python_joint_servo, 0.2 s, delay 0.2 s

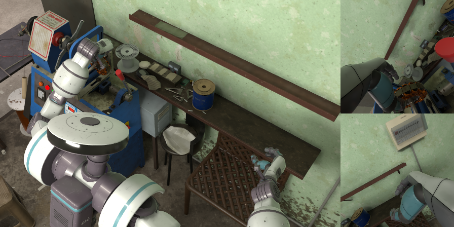R joints 87 99 -79 128 -137 16 -65, 612 -386 328, 44 74 -50, 87 -49 4, 45, tips 22 25 153, 30 91 155, 6 91 154. L joints 41 47 10 113 23 -90 -9, 671 604 300, 12 50 -86, -99 0 -13, 64, tips 21 -16 153, 30 -100 155, 6 -101 154. Torso joints 508. Camera -345 -656 1699, 50 40 -77, 61 -79 0
right.servo_j([1.515, 1.720, -1.383, 2.235, -2.395, 0.277, -1.139])
right.gripper.move(0.045)
right.move_thumb(0.022, 0.025, 0.153)
right.move_index(0.030, 0.091, 0.155)
right.move_middle(0.006, 0.091, 0.154)
left.servo_j([0.709, 0.813, 0.175, 1.975, 0.396, -1.576, -0.148])
left.gripper.move(0.064)
left.move_thumb(0.021, -0.016, 0.153)
left.move_index(0.030, -0.100, 0.155)
left.move_middle(0.006, -0.101, 0.154)
torso.move(0.508)

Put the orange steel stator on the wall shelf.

right.move_thumb(0.022, 0.026, 0.153)
right.move_middle(0.006, 0.092, 0.154)
left.servo_j([0.644, 0.801, 0.203, 1.928, 0.387, -1.483, -0.168])
left.move_thumb(0.021, -0.015, 0.154)
